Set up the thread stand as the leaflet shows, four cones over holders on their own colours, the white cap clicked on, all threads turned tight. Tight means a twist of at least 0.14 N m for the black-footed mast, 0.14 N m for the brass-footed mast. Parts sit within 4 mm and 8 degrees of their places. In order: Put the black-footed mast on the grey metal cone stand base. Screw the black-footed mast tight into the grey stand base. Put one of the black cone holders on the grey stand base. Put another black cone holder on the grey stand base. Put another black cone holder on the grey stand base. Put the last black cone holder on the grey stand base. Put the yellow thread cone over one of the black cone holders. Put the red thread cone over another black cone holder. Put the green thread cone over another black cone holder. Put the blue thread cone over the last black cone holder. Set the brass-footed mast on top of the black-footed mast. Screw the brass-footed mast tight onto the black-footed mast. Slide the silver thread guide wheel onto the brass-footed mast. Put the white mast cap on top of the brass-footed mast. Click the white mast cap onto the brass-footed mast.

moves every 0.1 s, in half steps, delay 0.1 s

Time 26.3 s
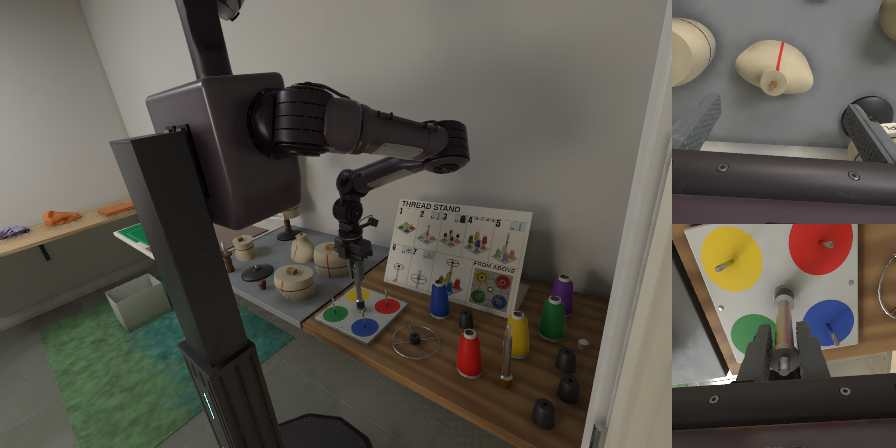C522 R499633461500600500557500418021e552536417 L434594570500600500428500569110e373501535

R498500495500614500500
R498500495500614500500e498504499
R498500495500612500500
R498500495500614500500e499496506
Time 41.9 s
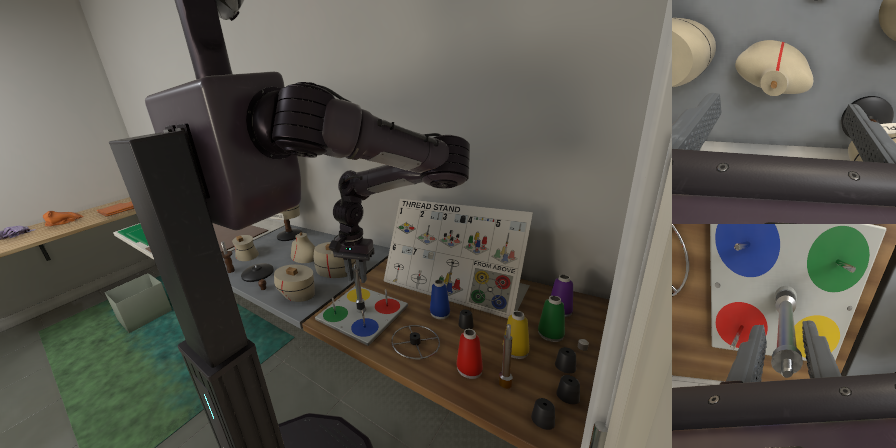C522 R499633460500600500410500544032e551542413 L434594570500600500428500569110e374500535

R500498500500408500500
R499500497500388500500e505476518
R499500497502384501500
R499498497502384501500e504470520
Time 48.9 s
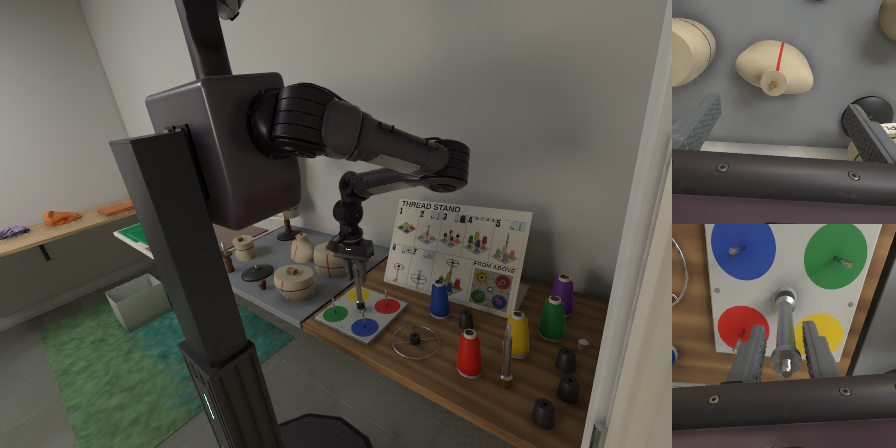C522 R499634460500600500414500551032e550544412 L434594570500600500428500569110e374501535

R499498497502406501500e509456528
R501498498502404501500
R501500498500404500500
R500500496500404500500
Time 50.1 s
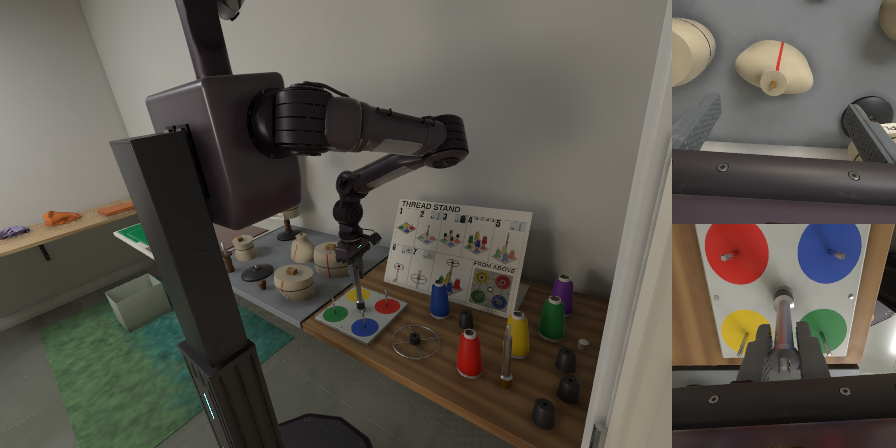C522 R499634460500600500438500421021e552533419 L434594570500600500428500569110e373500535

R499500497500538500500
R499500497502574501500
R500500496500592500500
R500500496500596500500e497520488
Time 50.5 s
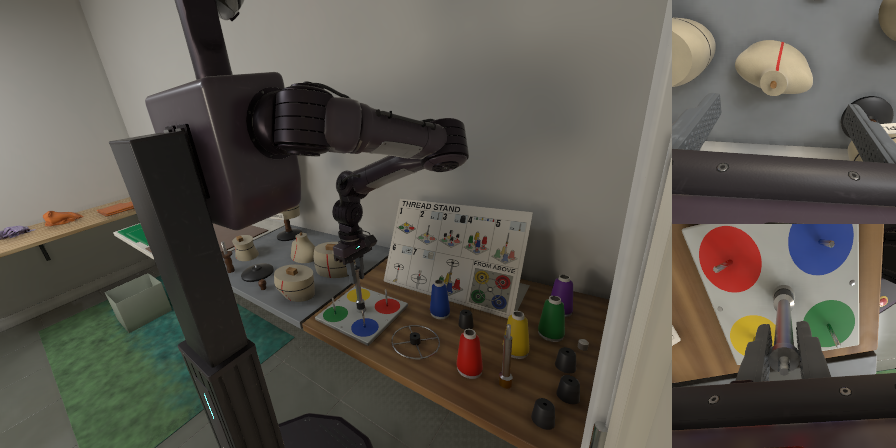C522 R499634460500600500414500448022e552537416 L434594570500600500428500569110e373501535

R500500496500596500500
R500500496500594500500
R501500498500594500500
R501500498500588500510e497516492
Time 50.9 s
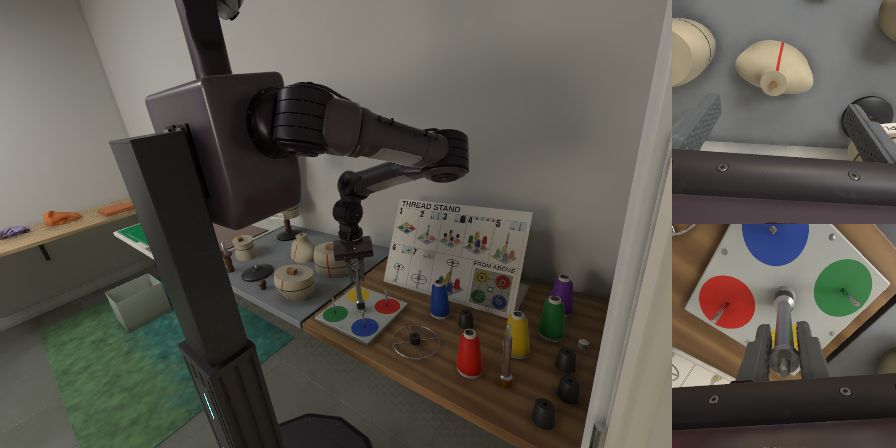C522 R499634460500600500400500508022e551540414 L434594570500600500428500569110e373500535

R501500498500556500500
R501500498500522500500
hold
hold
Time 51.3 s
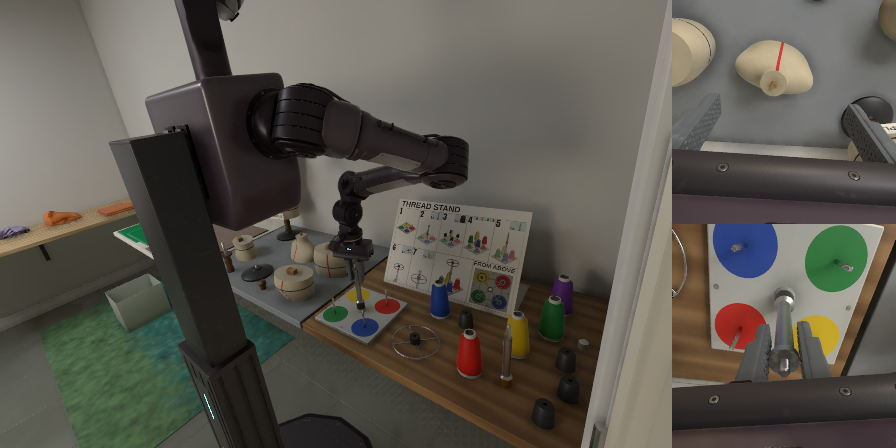C522 R499634460500600500412500548032e551543413 L434594570500600500428500569110e373501535

hold
R501496498500494500500
R501482498500470500500
R499466497502444501500e511450523
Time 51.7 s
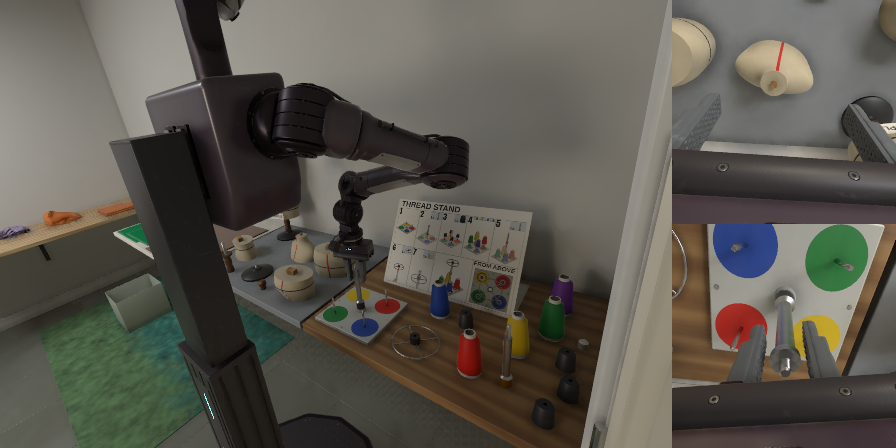C522 R499634460500600500412500547032e551543413 L434594570500600500428500569110e373501535

R499454497502422501500e516418536
R501448498500408500500e511422534
R499452497500414500500e506444520
R500462496500430500500
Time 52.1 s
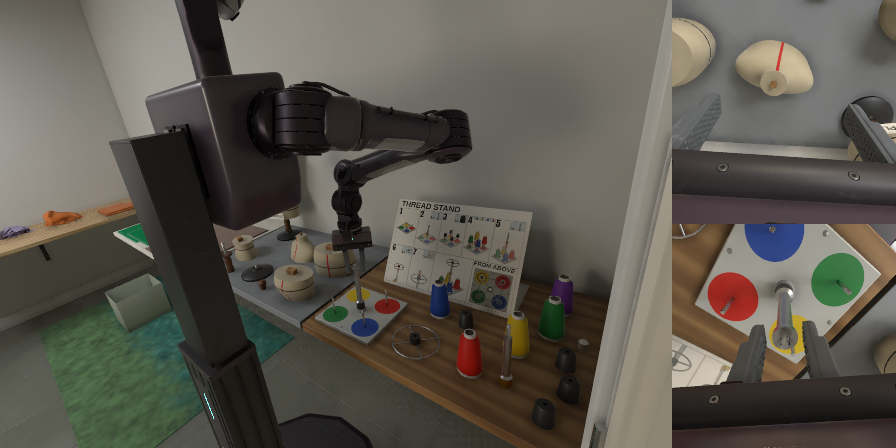C522 R499623461500600500401500486032e554526419 L434594570500600500428500569110e373501535

R500478496500460500500
hold
hold
hold
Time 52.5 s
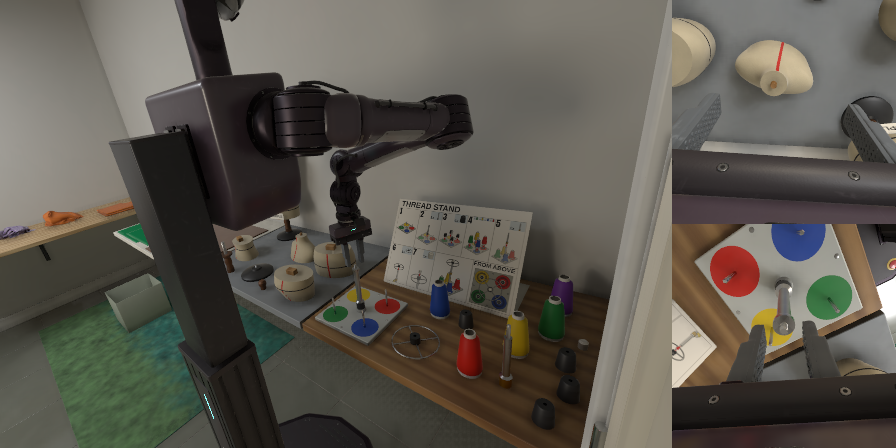C522 R499619460500600500408500461032e554524419 L434594570500600500428500569110e373501535

hold
hold
R510480493500500500522e506474496
R524466487500498500500e513450486
R550480479e521458459
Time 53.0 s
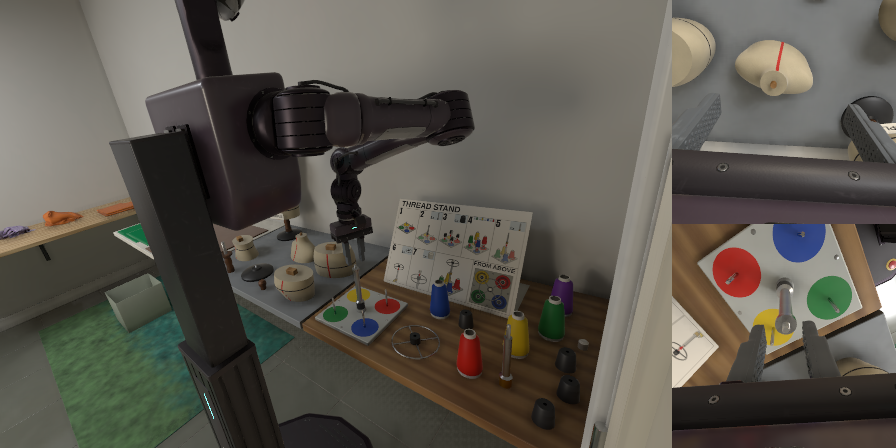C522 R500617460500600500408500462032e555522419 L434594570500600500428500569110e373501535

R572510467500498500500
R590538463500498500500e522514415
R601554459500496500500
R607552455500496500500
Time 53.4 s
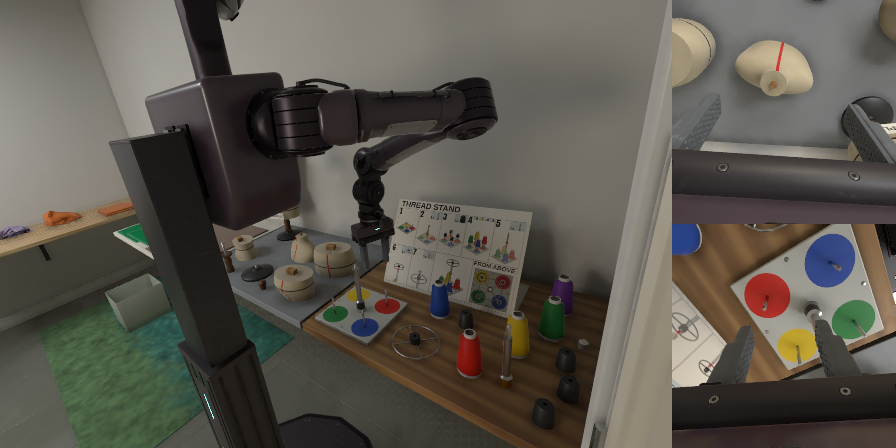C522 R517621453500600500408500460054e560518405 L434594569500600500428500569110e373501535

R611540455501496498500
R612528453501496498500
R615522452500496500500e499488436
R617524453500496500500e498486453
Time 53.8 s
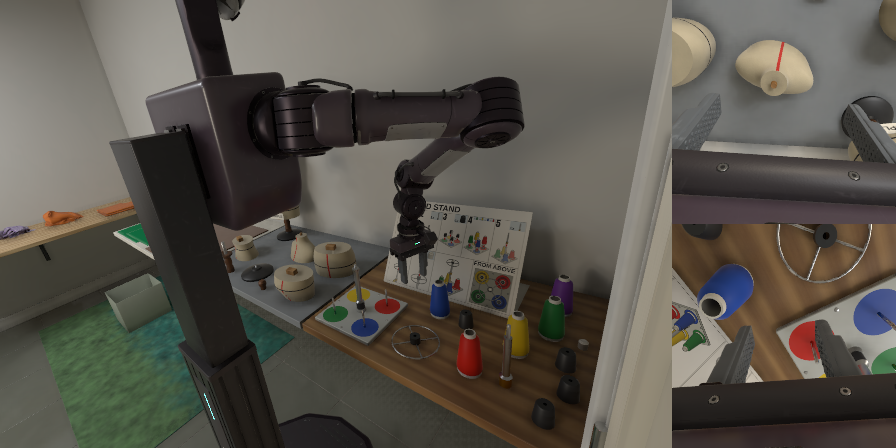C522 R542629444500600500410500457054e561519387 L434594570500600500428500569110e373501535

R613530456501496498500
R600546460501496498500
R582562465
R552564478500498500500
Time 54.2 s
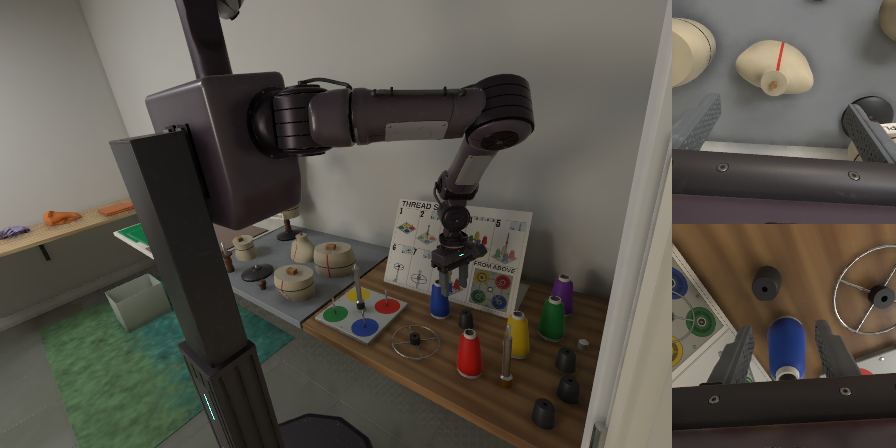C522 R567640434500600500411500455054e560520379 L434594569500600500428500569110e374500535

R524556491
R506532496
R499510497501500498500
hold
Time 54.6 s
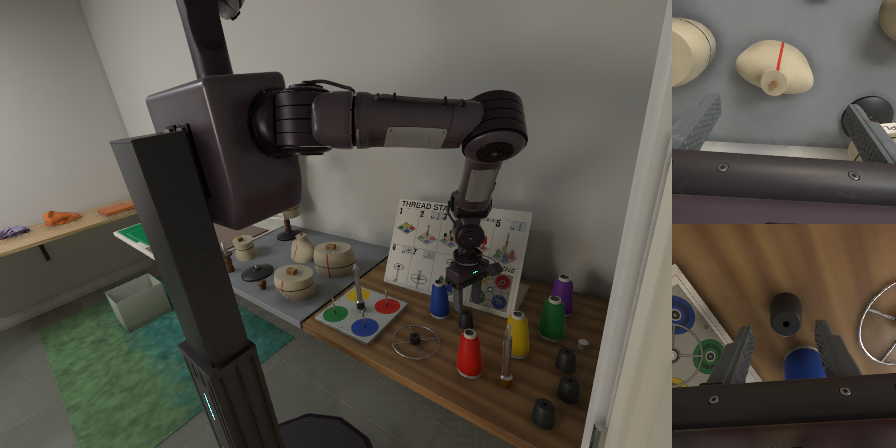C522 R571648433500600500411500454054e560524382 L434594570500600500428500569110e373500535

hold
R498498499
hold
R497498501
R497498501
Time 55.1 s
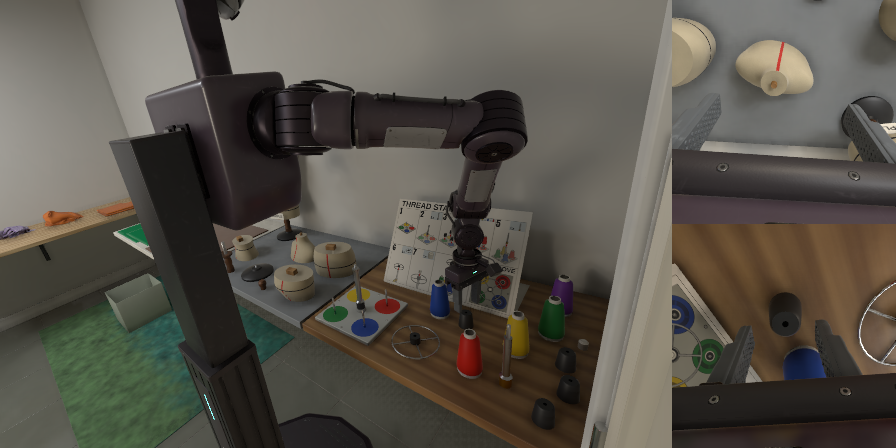C522 R570648433500600500411500454054e560524382 L434594569500600500428500569110e373500535

hold
hold
hold
R499518497
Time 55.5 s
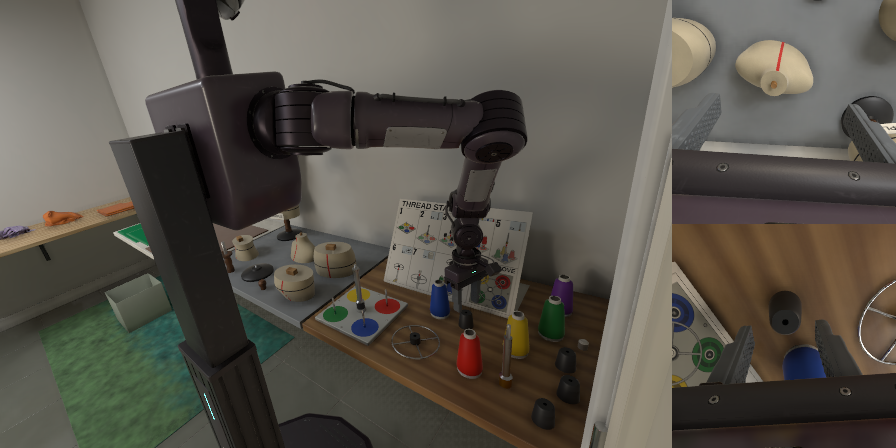C522 R570648433500600500411500454054e560524382 L434594569500600500428500569110e373500535

R497534497
R496540498
R498534499
R498520499
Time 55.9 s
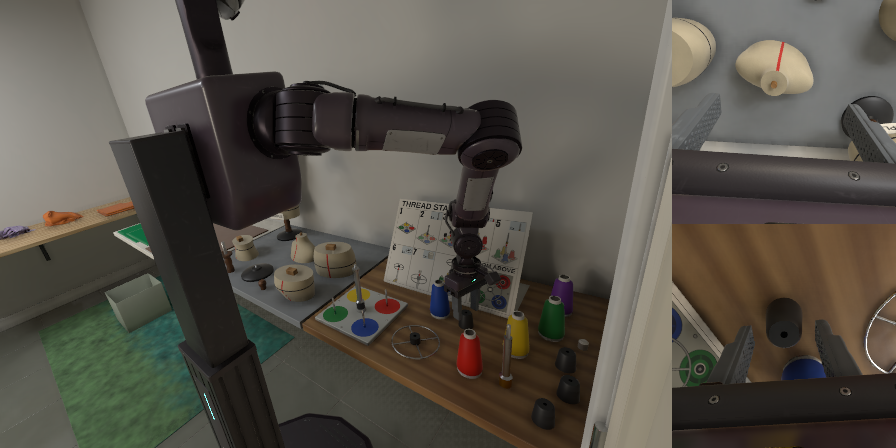C522 R570655433500600500411500454054e560528385 L434594570500600500428500569110e373500535

hold
hold
R499498497500500500473
hold
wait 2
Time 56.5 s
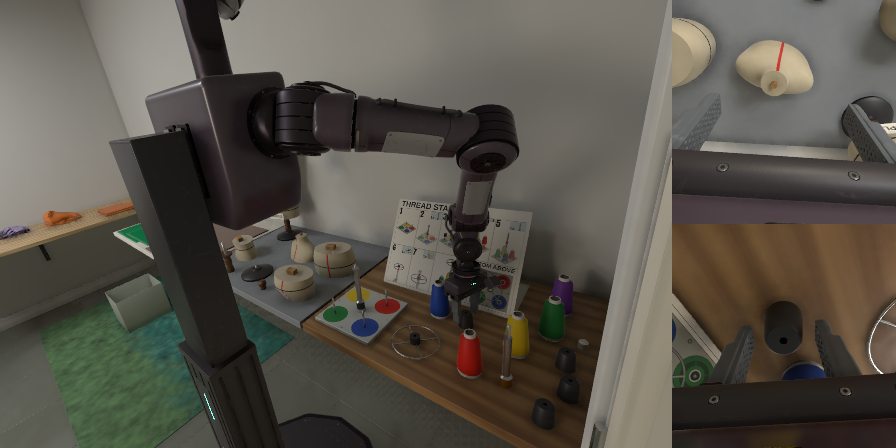C522 R570657433500600500411500454053e559529386 L434594569500600500428500569110e373500535

L499498497
hold
hold
R500498500500500500493
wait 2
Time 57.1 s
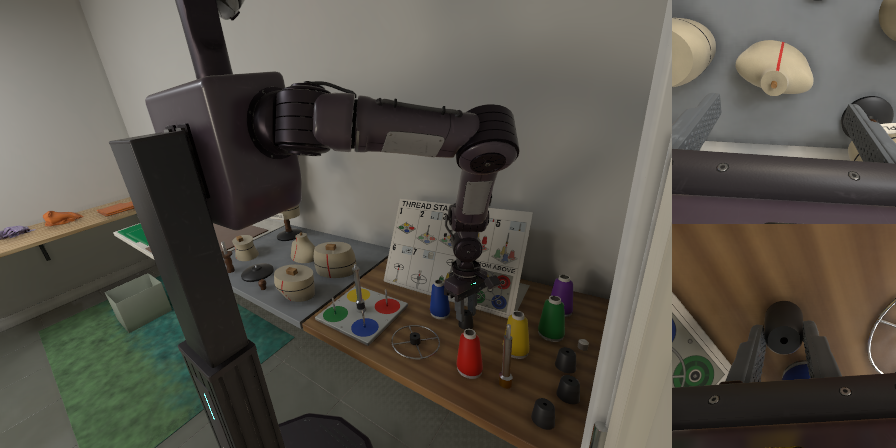C522 R570657433500600500411500454032e559529386 L434594569500600500428500569110e373500535

R499500497
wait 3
R499498497500500500504
hold
R500498496
hold
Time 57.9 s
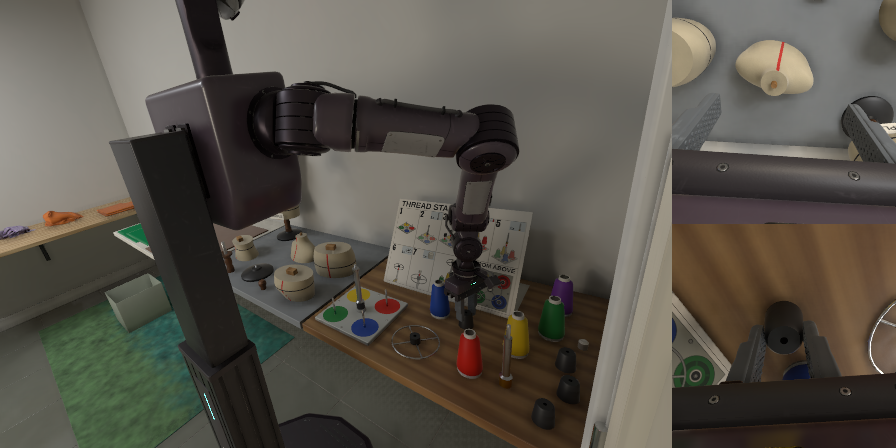C522 R570657433500600499411500454032e559529386 L434594569500600500428500569110e373500535

hold
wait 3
R498486499
R498468499
R498442499
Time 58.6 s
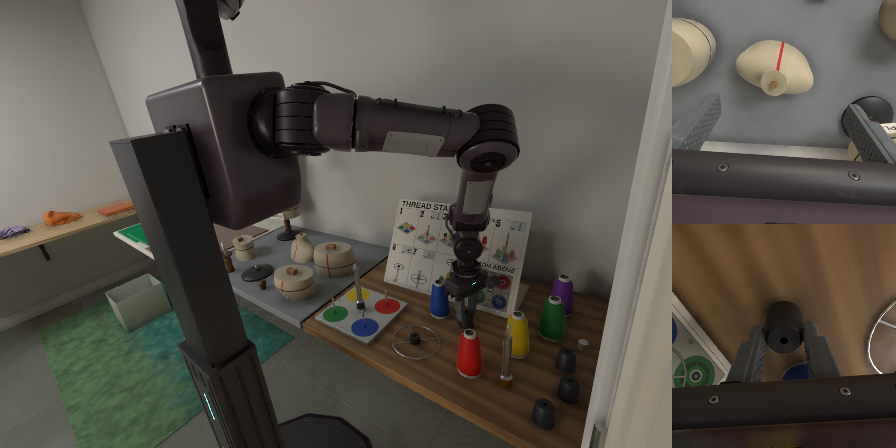C522 R570655433500600500411500454032e560527384 L434594570500600500428500569110e373500535

R496420500
R487402505500498500500
R476396513e502454477
R460410524500498500500
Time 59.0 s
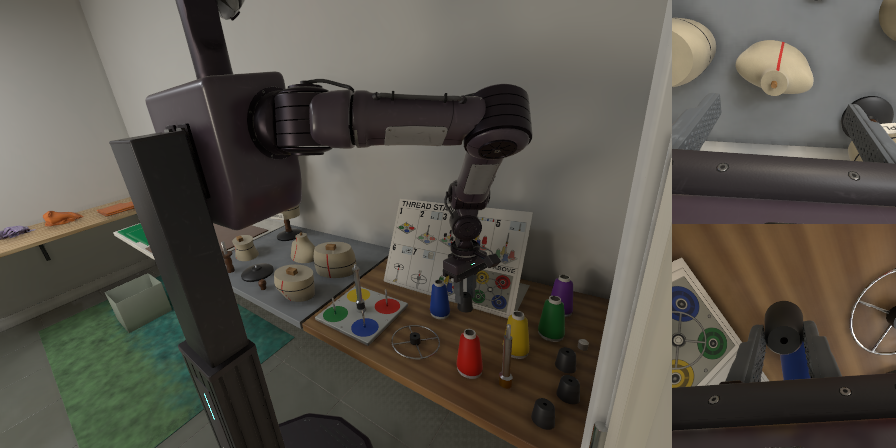C522 R569639433500600500411500453032e560521377 L434594569500600500428500569110e373500535

R445434534
R427462548499496502500
R413484559
R403500561500496500500e506508582
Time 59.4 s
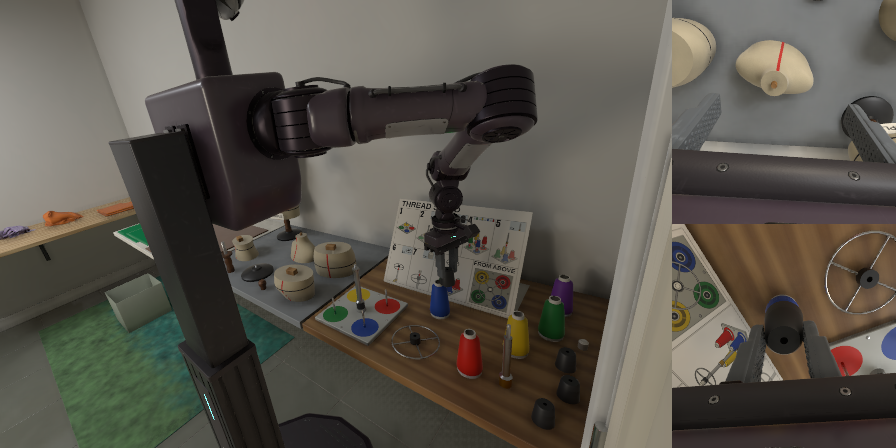C522 R557624441500600500412500452032e560515378 L434594569500600500428500569110e374501535

R402506563
R403510561500498500500
R403510561499496502500
R405510562502496501500
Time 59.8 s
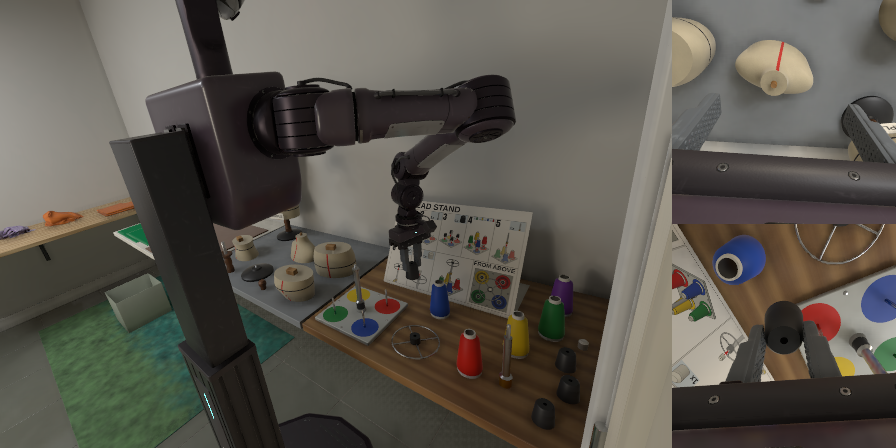C522 R536625455500600500413500450032e561519396 L434594570500600500428500569110e373500535

R403510561e471524601
R403508561502498501500e464520600
R406508560500496500500
R412514556
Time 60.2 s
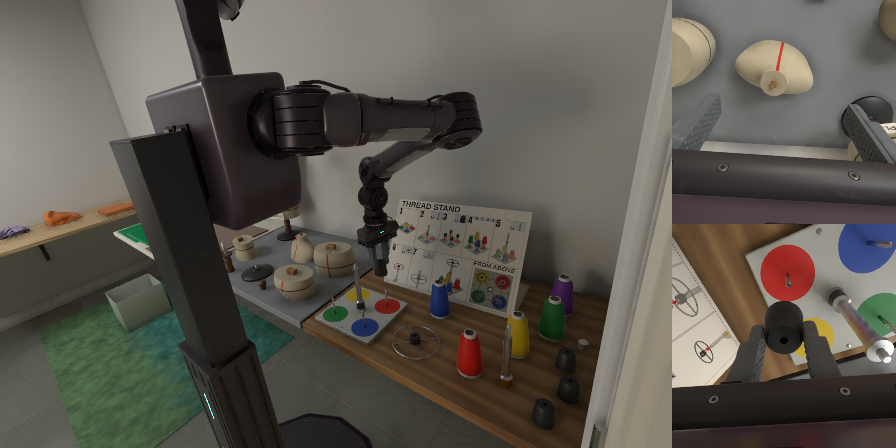C522 R515628469500600500415500448032e555524417 L434594570500600500428500569110e373501535

R424522549502498501500
R448532531
R476534513
R492522503
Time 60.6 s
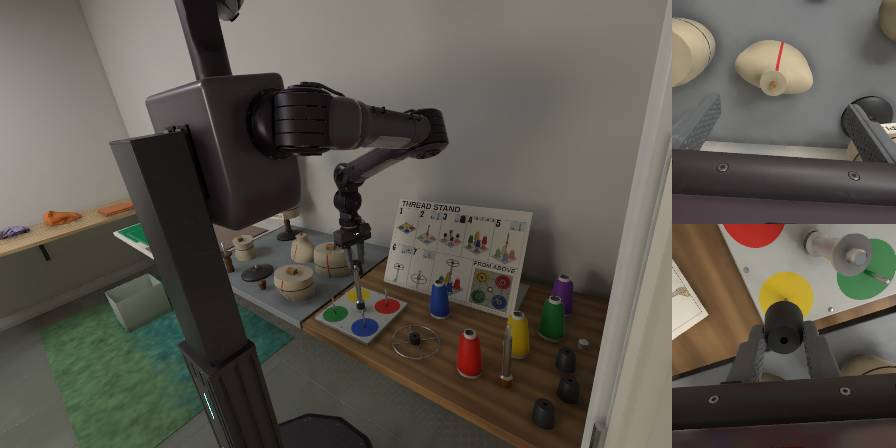C522 R499633480500600500415500447032e545531432 L434594570500600500428500569110e373501535

hold
hold
hold
R501504498
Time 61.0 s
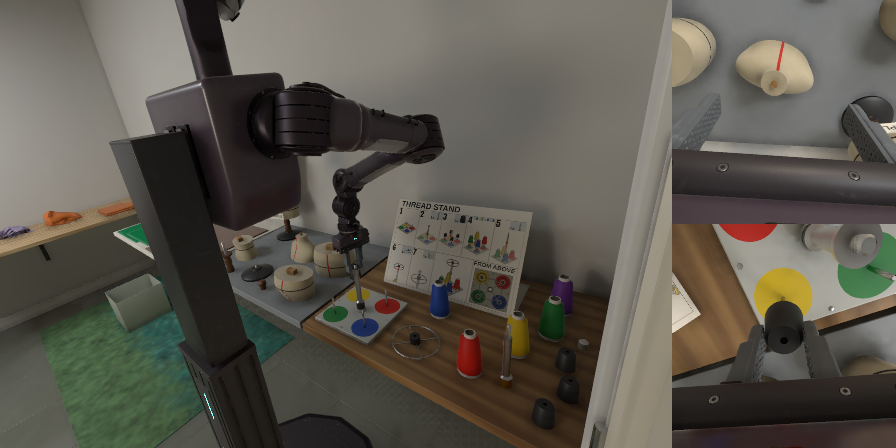C522 R498636481500600500415500447032e544533433 L434594569500600500428500569110e373501535

R501510498498500499500
R501512498
R501510498
R502510496
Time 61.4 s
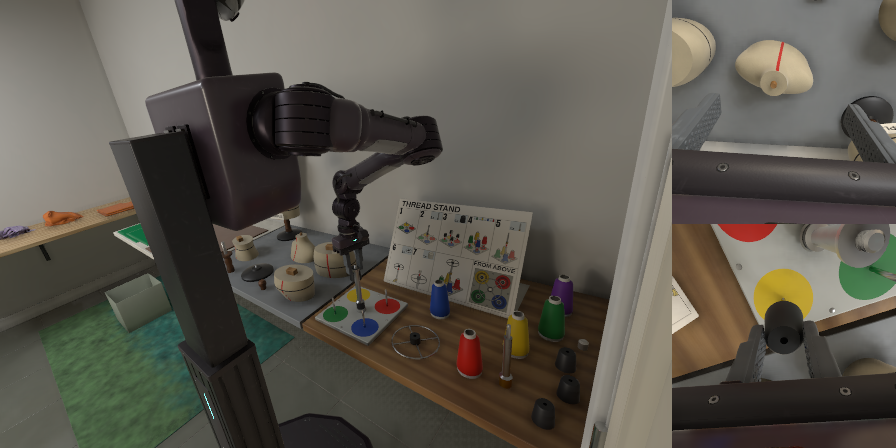C522 R498638481500600499415500447032e543534434 L434594570500600500428500569110e373501535

R500510496
hold
hold
hold
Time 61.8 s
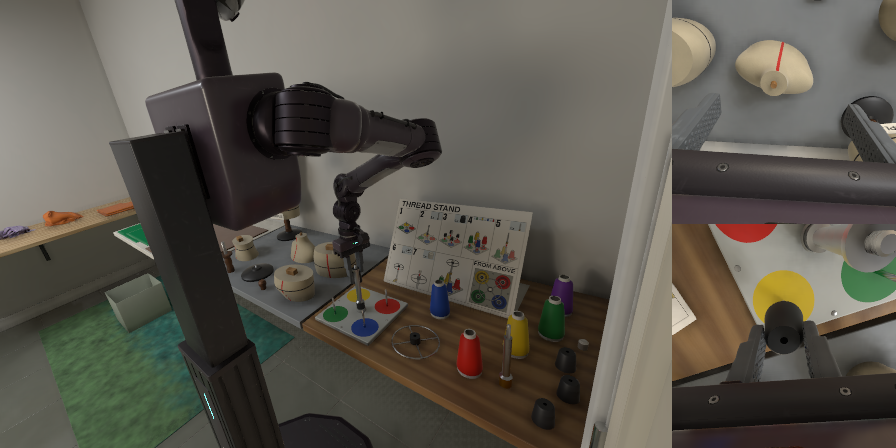C522 R498640481500600500415500447032e543535434 L434594570500600500428500569110e373501535

R501522498e493504506
R501544498
R499552497
R499548497
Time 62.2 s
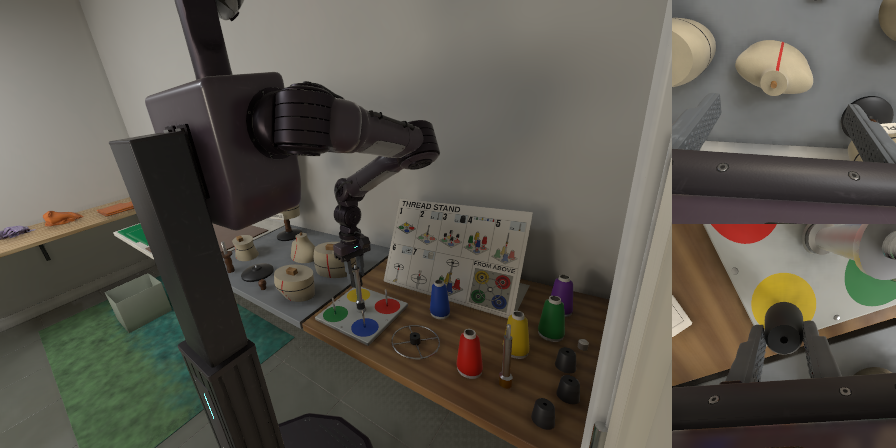C522 R498645481500600499415499447032e541536435 L434594570500600500428500569110e373500535

R499538497
R500524496502500501513
R502512496
hold
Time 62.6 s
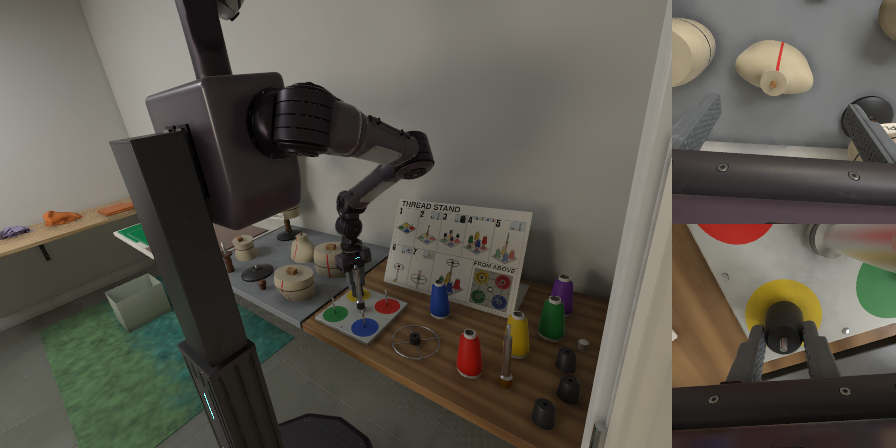C522 R498653481500600500415500447032e539541435 L434594570500600500428500569110e373500535

hold
hold
hold
R499478497
R501456498500498500508
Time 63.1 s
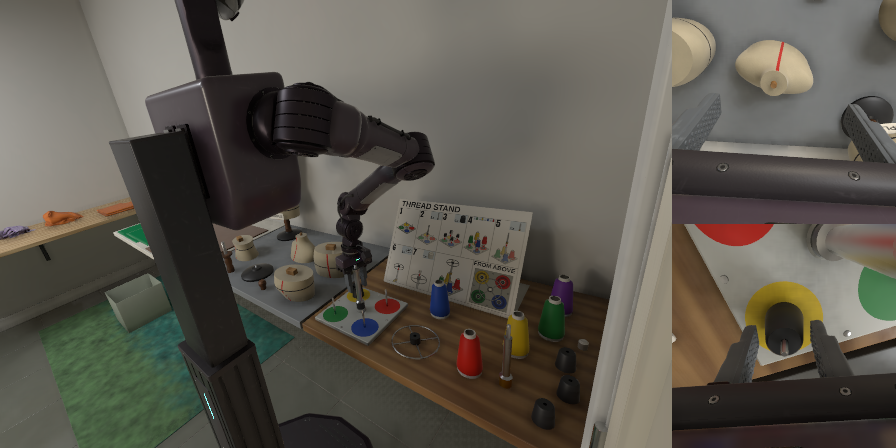C522 R498654481500600500415500447045e539542435 L434594570500600500428500569110e373500535

R511438494500488500500
R525426489500474500500e530446492
R552432478500464500500e541434477
R580446466500456500500
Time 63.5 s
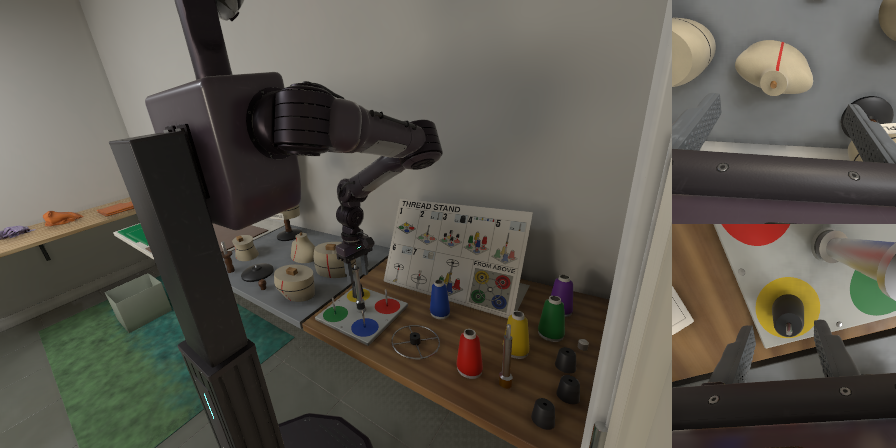C522 R501641480500600500421500439053e544534433 L434594570500600500428500569110e373500535

R599464458500448500500
R606478452500444500500
R608488449500438500500
R605494445500434500500e529470432
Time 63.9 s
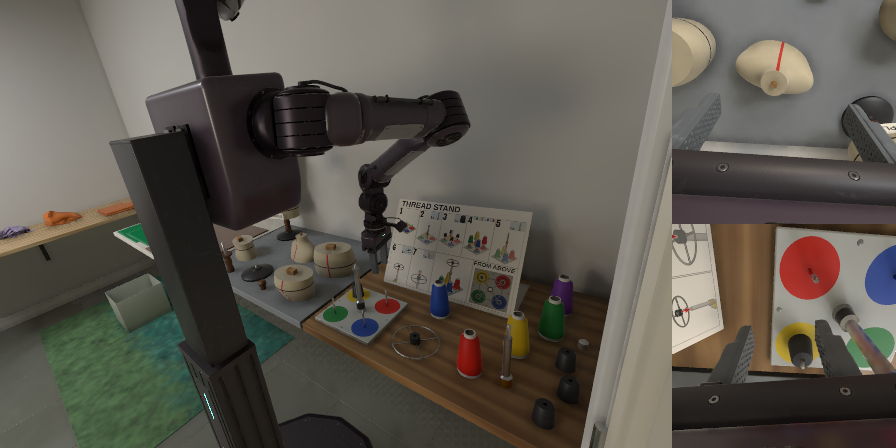C522 R521633472500600500449500414053e554521420 L434594570500600500428500569110e373501535

R602496442500432500500e524488425
R598496440500430500500e519496421
R594496436500428500500e513500424
R590498434501428498500e509504425
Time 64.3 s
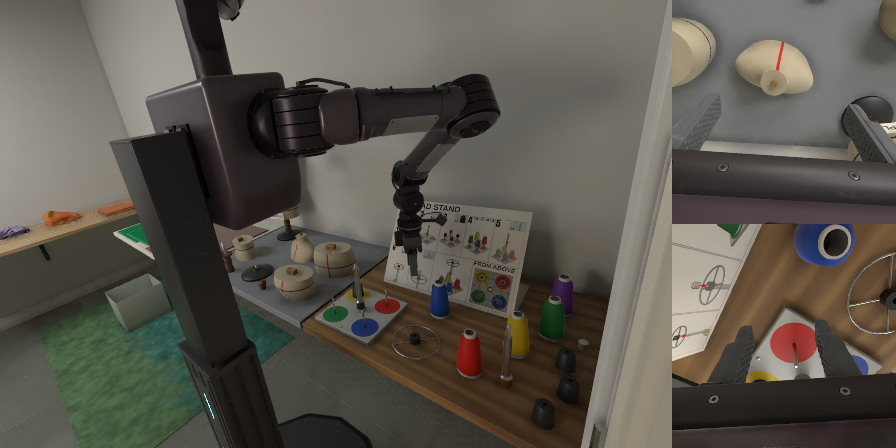C522 R544632460500600500498500400053e560517403 L434594570500600500428500569110e373500535

R588496433501430498500e504498429
R585496431500428500500e500498434
R581496430500428500500e497500444
R581498425500428500500e495498445
